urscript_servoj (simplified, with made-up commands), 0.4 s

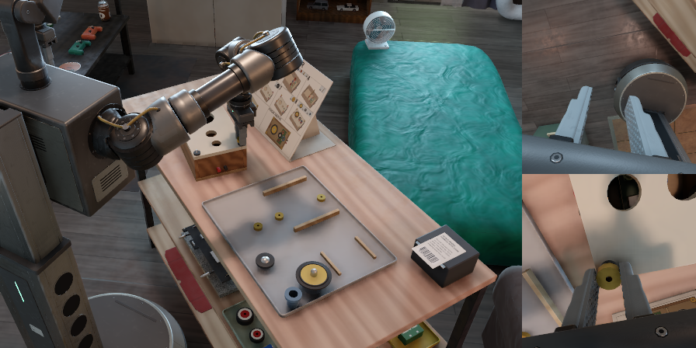R joints 115 33 -127 111 -62 12 -157, 501 -271 920, 0 0 -100, 64 77 0, 23. L joints 144 56 -131 125 -80 26 -30, 402 400 1052, 0 0 -100, -3 -100 0, 36. Torso joints 694. Base. Camera -653 -958 1892, 68 36 -64, 48 -88 1
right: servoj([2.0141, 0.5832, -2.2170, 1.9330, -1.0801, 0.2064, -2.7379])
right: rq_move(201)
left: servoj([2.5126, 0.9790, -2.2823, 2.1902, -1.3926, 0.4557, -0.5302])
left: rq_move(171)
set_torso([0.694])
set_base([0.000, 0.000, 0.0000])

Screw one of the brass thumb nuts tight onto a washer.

right: servoj([1.9742, 0.6008, -2.1460, 1.9260, -1.1456, 0.1915, -1.8452])
right: rq_move(219)
set_base([0.000, 0.000, -0.0001])
